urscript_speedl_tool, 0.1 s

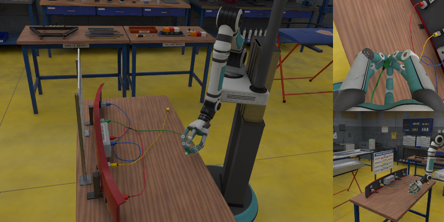R 162 829 1097, -43 64 -63, -68 24 70, 18, tips 0 -18 143, 14 -5 141, 9 11 141, -8 18 144, -16 -10 143. Base. Camera 910, 3 50 87, 100 -7 0

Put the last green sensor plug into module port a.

speedl(in_tool([0.134, 0.106, 0.032, -0.44, 0.14, 0.39]), a=5)
rq_move(231)
set_thumb([0.000, 0.000, 0.000])
set_index([0.000, 0.000, 0.000])
set_middle([0.000, 0.000, 0.000])
set_ring([0.000, 0.000, 0.000])
set_little([0.000, 0.000, 0.000])
set_base([0.000, 0.000, 0.00])
